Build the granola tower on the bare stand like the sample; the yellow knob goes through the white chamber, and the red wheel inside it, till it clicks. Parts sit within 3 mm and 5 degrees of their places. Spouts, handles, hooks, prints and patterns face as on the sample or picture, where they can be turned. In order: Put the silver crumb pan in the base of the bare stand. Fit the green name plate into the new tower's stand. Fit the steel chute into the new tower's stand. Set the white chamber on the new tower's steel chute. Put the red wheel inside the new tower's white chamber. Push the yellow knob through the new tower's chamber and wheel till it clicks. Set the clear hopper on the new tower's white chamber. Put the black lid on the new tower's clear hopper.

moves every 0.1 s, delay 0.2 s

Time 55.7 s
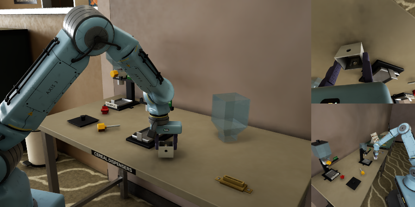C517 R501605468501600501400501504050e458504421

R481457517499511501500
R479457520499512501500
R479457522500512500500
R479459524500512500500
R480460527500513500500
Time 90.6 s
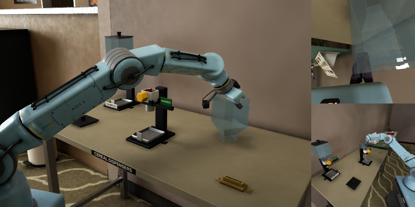C517 R577576494563576517474501596002e476531443

hold
hold
R499489500500501500500
R497478500500502500500
R489468501500505501500
R480463501500509501500
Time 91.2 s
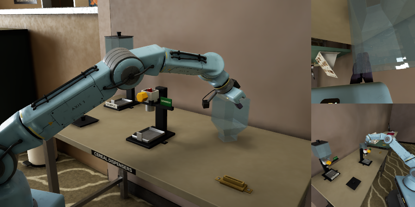C517 R577574494563576516474501597002e475530444

R469460502501511501500
R462460501500513502500
R459462501500514503500
R458464503500514502500
R457465501499513502500e470475504
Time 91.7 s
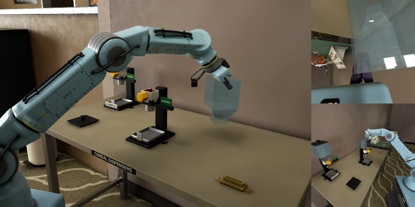C517 R564556494563578505491501600002e464518447

R454465501499512502500e470476502
R454466501500512502500
R453467501500512502500
R453468501499512502500
R452469501499513502500
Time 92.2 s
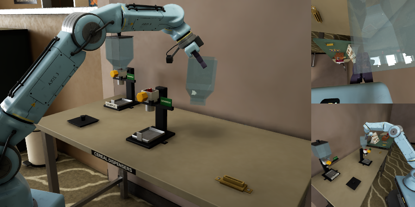C517 R538536495559580488517502599002e444503450

R450472502499514502500
R450475502498514502500
R449479503498516502500
R451486504498517502500
R460494504498516502500
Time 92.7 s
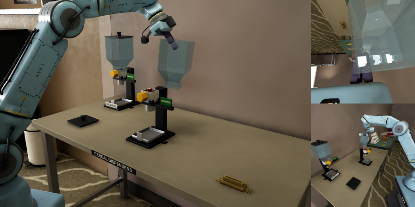C517 R514522495552581474538506592002e432498452

R471502504498514502500
R483510503499510501500
R491512502499507501500
R497507500
hold
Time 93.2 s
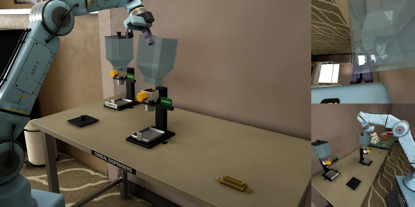C517 R495521497539582458561511578002e425498458

hold
hold
hold
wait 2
R499500501501500499500
R499502500
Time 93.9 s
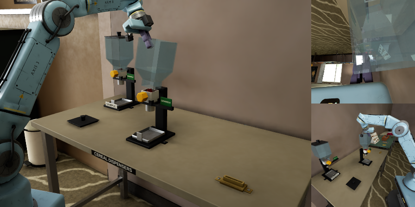C517 R495522497538582457563512577002e425498458

R499503500
R500502500501500499500
R500503500
R499504500
R498503500
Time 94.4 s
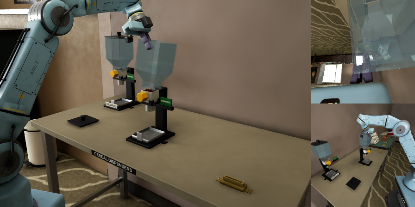C517 R495524497539582458563510577002e424498457

R496501500
R495500499e500496494
R495500500501499499500e498495493
R495500499501499497500
R494501499501500497500
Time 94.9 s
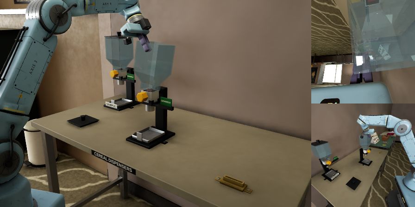C517 R493525497539582458563510577002e424496456

R495501499501500497500
R495501500501500497500
R495501500501500497500
R495502499501500497500
R495501499502500497500
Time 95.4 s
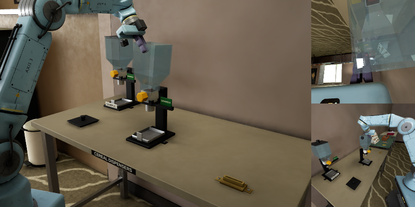C517 R490526497545579459563505578002e420494453

R495501499501500497500
R495502500501500497500
R496503500501500497500
R498503500501500498500
R499503500
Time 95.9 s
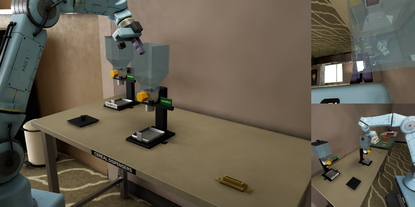C517 R488527496549577460563500577002e417492450

hold
hold
R500501501
hold
R501501501500500500511
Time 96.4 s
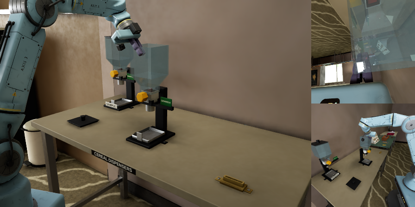C517 R487528496550577460563499577002e417491449

hold
hold
R501499501
R502499502
hold
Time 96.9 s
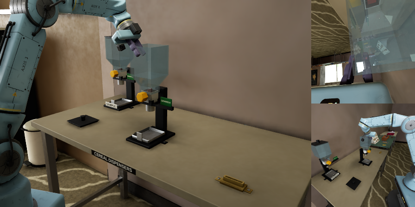C517 R488528496550576460563499577017e417491450

hold
hold
R497491502
R495482504
R494479505
R493479506
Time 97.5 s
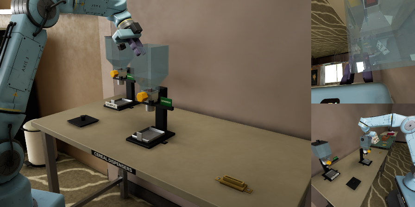C517 R488527497550577460563499577017e417492450

R490481509
R487485512500498501500
R479491519500496502500
R471497524500495504521
R464509529500493505500
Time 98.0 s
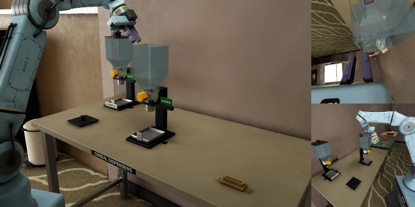C517 R483516502550577461562499578017e416493454

R462519530500491505500
R462526529500490506500
R464531528501490506500
R466534525501490505500
R466536524501489505500e497502503
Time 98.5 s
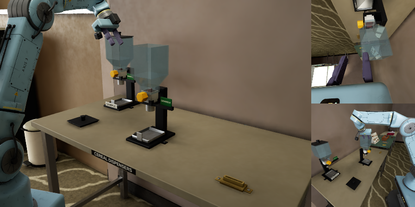C517 R462524518548582469549505587038e409495459

R467538524501489506500e499503505
R469538522501490506500
R468540523501489505500
R470540522501489505500
R470540521501489505500
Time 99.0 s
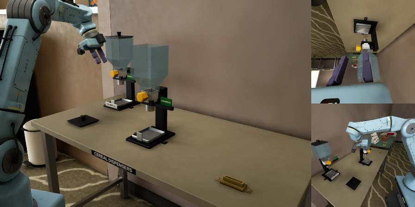C517 R446542530545586478532507594038e408496462

R471541521501488505500
R471542521502487505500
R472542521502487504500
R472542520502486504500
R472544520502485504500e503513516
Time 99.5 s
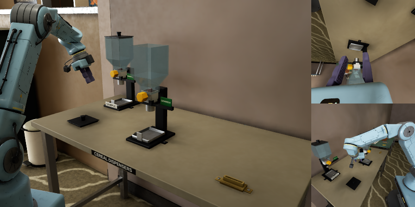C517 R430565542541591490510507599038e406500469

R476544519502485504500
R478544518502485504500
R481540515503486503500
R487534511502488502500
R494527507501492501500
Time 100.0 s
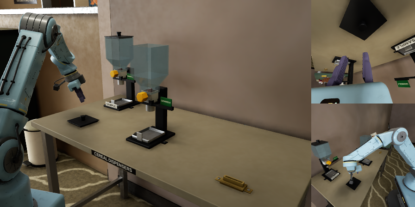C517 R415591554535594505479503598038e406509480

R498520504501495501500
R500511501
hold
hold
hold
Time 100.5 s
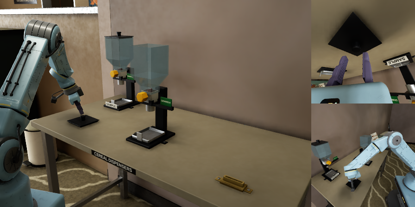C517 R413602557533594511469500595038e407513483

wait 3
R502508500
R504517500501500500500
R504519501
R503514500
R502508498
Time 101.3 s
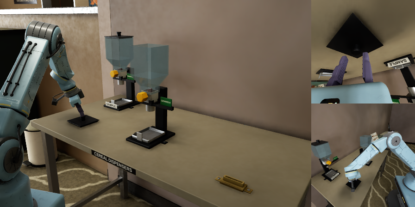C517 R413606557533594511469500595038e408514484

R502503496
hold
hold
hold
R500500500500500500462
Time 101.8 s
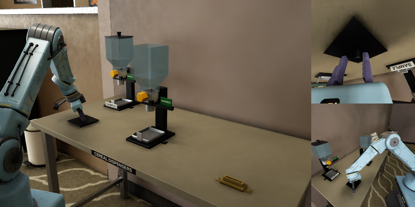C517 R415610556533594511469499595038e408515485

hold
hold
hold
hold
hold
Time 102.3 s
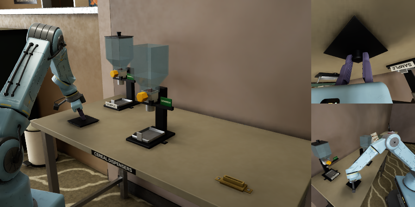C517 R415610556533594511469499595024e408515485

hold
hold
R500490500
R501478500
R503468498e505487487
R506462497
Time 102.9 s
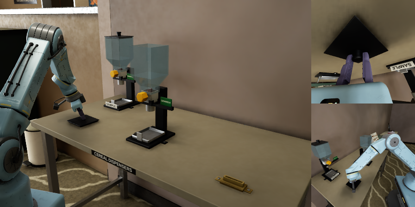C517 R415608556533594511469499595023e408514484

R510455494
R512451493500500501500
R516450491
R517451490
R519451489
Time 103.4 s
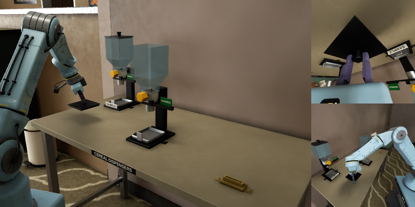C517 R420584553532594511469499595023e410503472

R520453489499499501500
R522453488
R522453487
R523454486
R525456486e507492483
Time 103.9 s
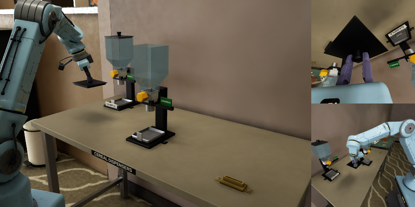C517 R430557546531595511468499595023e412495460

R526457485500500501500
R527458484
R528459483
R531460482
R533462481
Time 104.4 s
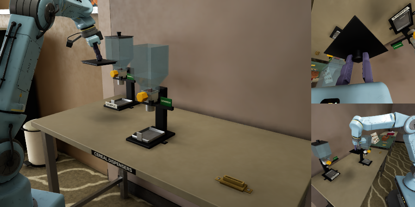C517 R442536539530595511468499595023e414492453

R534465480500500500500
R536467479
R538470478500500501500
R541476477
R543482476500499501500
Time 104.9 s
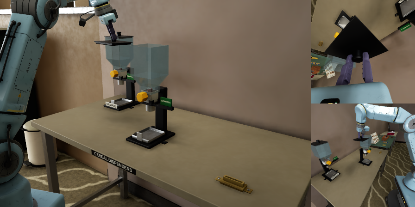C517 R460516528530595511467499595023e418492450

R543490477500499501500
R542498478500500501500
R537506482500500502500
R528511487500499502500
R519513492
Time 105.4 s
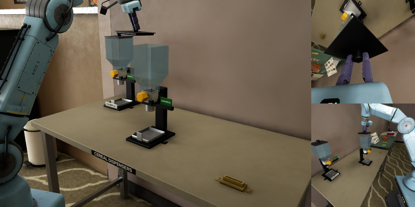C517 R483508515527596511467498594023e428494449

R510513495
R503507498
R501502499
hold
hold
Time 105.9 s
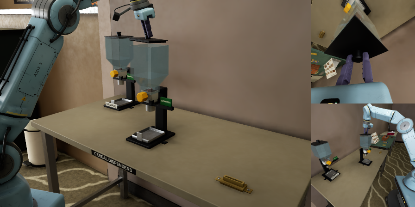C517 R492513511525596512466498594023e432495446

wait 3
R500501500
R500502500
R500503499
R500503498499499500500
R500503498
R500504500
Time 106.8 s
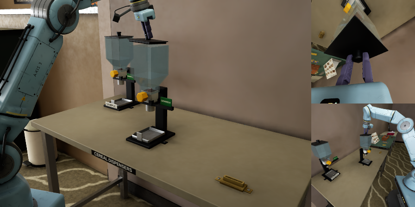C517 R492515510525596511466498594023e432494446

R501504500
R504502500
R505500500
R505501501
R503502500500500498500
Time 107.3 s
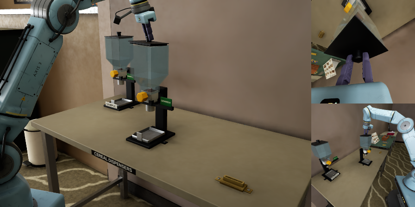C517 R493516510525596511465498594023e432494445

R501503500501500496500
R498503500501500495500e494494490
R498504500501500495500
R499504499
R498503500500501499500
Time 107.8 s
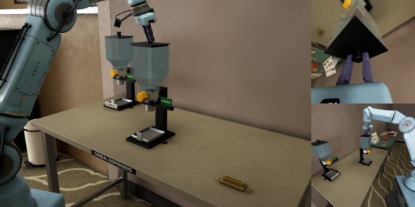C517 R494518511531594512465500594023e431493443

R499502500
hold
hold
R500500500499500500510
hold
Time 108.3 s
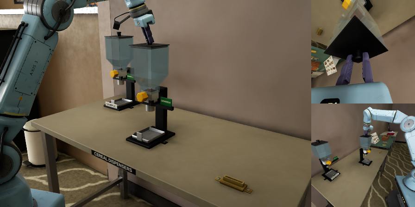C517 R493519510533594512466500594023e430492442

R500500502
R499499503
hold
hold
hold
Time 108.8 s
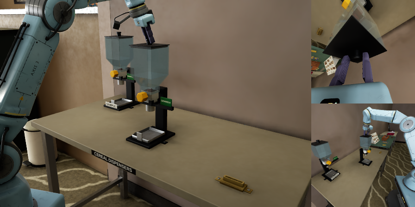C517 R493518511532594511466501594033e430493443

hold
R499491499
R497482498501499500539
R493478496
R490480492500500500500
R484486484
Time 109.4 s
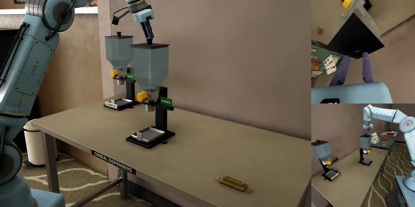C517 R492513511532594512465500594033e430493443

R479492477
R476495474
R476497474
R480498478
R486499484
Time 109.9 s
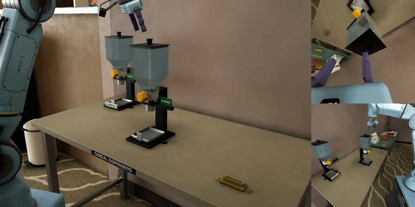C517 R482508500533594512465500594072e420487434

R493500493
hold
R500500500
hold
hold
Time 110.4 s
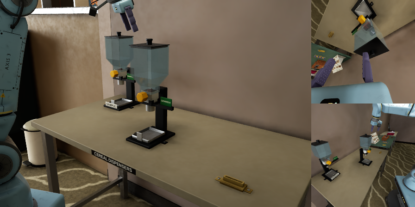C517 R476507495533594512465500594072e413483427

hold
hold
hold
hold
hold
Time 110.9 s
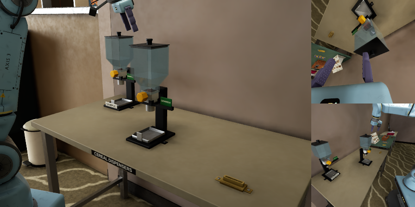C517 R476507495532594512465500594072e413483427

done
